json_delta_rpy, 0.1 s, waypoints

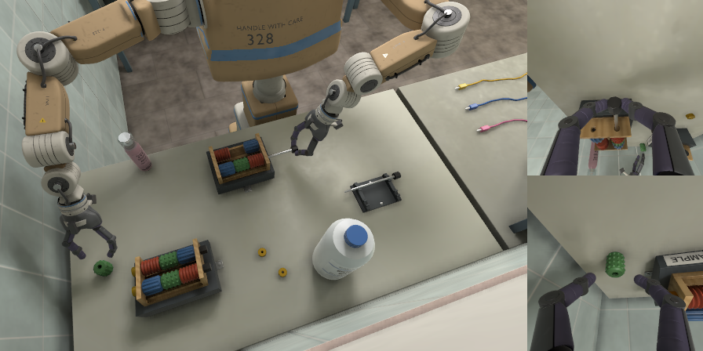R 464 -647 75, 53 -14 -84, 25 97 0, 56, tips 0 -37 146, 0 36 147. L 327 -24 76, -1 -45 -89, 100 -1 0, 15, tips 0 15 145, 0 -16 146. Base. Camera 766 -277 882, -42 14 -90, 32 95 0

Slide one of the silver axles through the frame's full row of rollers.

{"right": {"position": {"x": 0.1, "y": -0.4, "z": 0.0}, "rotation": {"roll": -0.1, "pitch": 0.3, "yaw": 0.1}, "thumb": {"thumb_x": 0.0, "thumb_y": 0.4, "thumb_z": 0.0}, "index": {"index_x": 0.0, "index_y": 0.3, "index_z": 0.0}}, "left": {"position": {"x": 0.1, "y": -22.0, "z": -0.2}, "rotation": {"roll": -0.4, "pitch": -0.2, "yaw": 0.5}, "grip": 0.01, "thumb": {"thumb_x": 0.0, "thumb_y": -30.7, "thumb_z": -18.8}, "index": {"index_x": 0.0, "index_y": 44.9, "index_z": -31.0}}}
